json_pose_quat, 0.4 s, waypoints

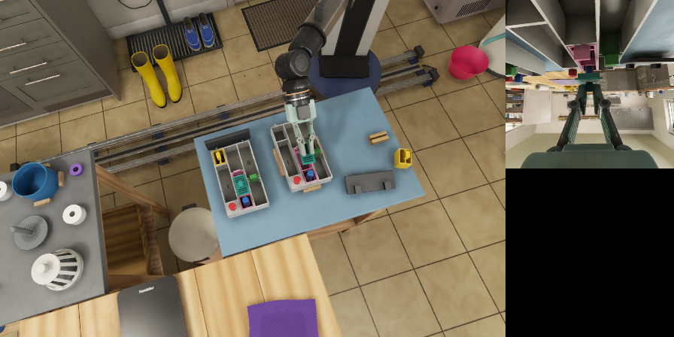R 842 -285 105, 77 22 -59, -27 96 0, 10. Base. Camera 1183 -360 882, -34 -9 -94, -7 100 -7
{"arm": {"position": [0.842, -0.285, 0.105], "rotation": [0.446, -0.122, 0.885, 0.064], "gripper": 0.010}, "base": [0.000, 0.000, 0.000]}

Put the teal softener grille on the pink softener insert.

{"arm": {"position": [0.846, -0.288, 0.082], "rotation": [0.443, -0.154, 0.880, 0.079], "gripper": 0.000}}
